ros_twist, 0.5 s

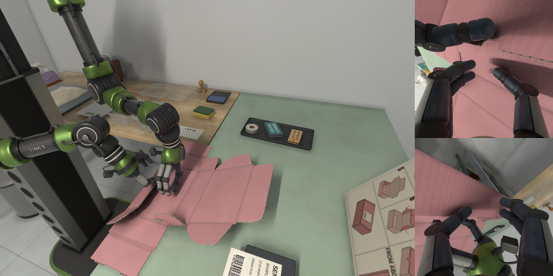R 422 18 60, 13 58 -81, -69 64 34, 48, tips 0 -30 145, 12 35 146, -12 35 146. L 511 -8 33, 9 -57 -82, 7 82 -56, 31, tips 0 25 146, 12 -23 146, -12 -23 146. Base. Camera 818 -402 588, -31 74 -59, 93 36 -4

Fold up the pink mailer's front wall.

right_twist: {linear: {x: 0.000, y: 0.001, z: 0.000}, angular: {x: 0.00, y: 0.00, z: 0.00}}
right_gripper: {position: 0.085}
right_thumb: {thumb_x: 0.000, thumb_y: -0.018, thumb_z: -0.005}
right_index: {index_x: 0.000, index_y: 0.000, index_z: 0.000}
right_middle: {middle_x: 0.000, middle_y: 0.000, middle_z: 0.000}
left_twist: {linear: {x: 0.000, y: 0.001, z: 0.000}, angular: {x: 0.00, y: 0.00, z: 0.00}}
left_gripper: {position: 0.047}
left_thumb: {thumb_x: 0.000, thumb_y: -0.004, thumb_z: -0.001}
left_index: {index_x: 0.000, index_y: 0.000, index_z: 0.000}
left_middle: {middle_x: 0.000, middle_y: 0.000, middle_z: 0.000}
cmd_vel: {linear: {x: 0.000, y: 0.000}, angular: {z: 0.000}}
